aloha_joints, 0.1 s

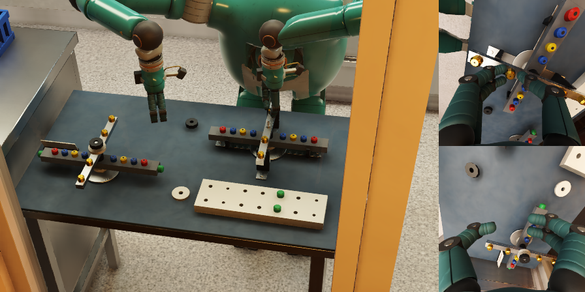R joints 133 89 -86 115 110 -91 34, 459 -263 151, -1 0 -100, 94 34 0, 47, tips 0 -33 129, 12 32 131, -12 31 131. L joints 149 49 -97 128 -67 67 121, 337 19 100, 1 0 -100, 94 33 0, 17, tips 0 17 145, 12 -17 146, -12 -17 146. Torso joints 341. Base. Camera 1830 212 1303, -73 -17 -66, -19 98 -4
[2.609, 0.861, -1.700, 2.226, -1.173, 1.175, 2.104, 0.14, 0.000, 0.017, 0.145, 0.012, -0.017, 0.146, -0.012, -0.017, 0.146, 2.314, 1.547, -1.501, 2.003, 1.927, -1.593, 0.602, 0.37, 0.000, -0.033, 0.129, 0.012, 0.032, 0.131, -0.012, 0.031, 0.131, 0.341, 0.000, 0.000, 0.000]

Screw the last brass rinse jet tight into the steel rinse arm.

[2.675, 0.849, -1.774, 2.227, -1.140, 1.115, 2.562, 0.08, 0.000, 0.013, 0.145, 0.012, -0.013, 0.146, -0.012, -0.013, 0.146, 2.314, 1.547, -1.501, 2.004, 1.927, -1.593, 0.602, 0.38, 0.000, -0.032, 0.129, 0.012, 0.032, 0.131, -0.012, 0.032, 0.131, 0.342, 0.000, 0.000, 0.000]
